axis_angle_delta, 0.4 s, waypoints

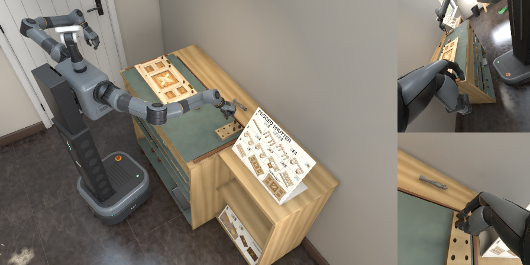R 561 -591 935, 0 0 -100, 84 -55 0, 0, tips 16 37 123, 24 56 125, 6 44 66, -13 40 58. L 368 452 1004, 0 0 -100, -17 99 0, 20, tips 17 -21 107, 26 -72 109, 6 -44 75, -13 -40 67. Base. Camera -487 -1356 2294, 47 45 -76, 69 -73 0

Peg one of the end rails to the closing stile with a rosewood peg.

right position: 0.0 10.0 0.0; rotation: 0.00 0.02 1.00 10.9; thumb: 0.3 1.2 -0.4; index: -0.1 -1.2 -0.5; middle: 0.0 0.1 -0.3; ring: 0.0 0.3 -0.2
left position: 0.0 0.0 0.0; gripper: 2.0; thumb: 0.0 0.0 0.0; index: 0.0 0.1 0.0; middle: 0.0 0.1 0.0; ring: 0.0 0.0 0.0
base: 0.0 0.0 0.0
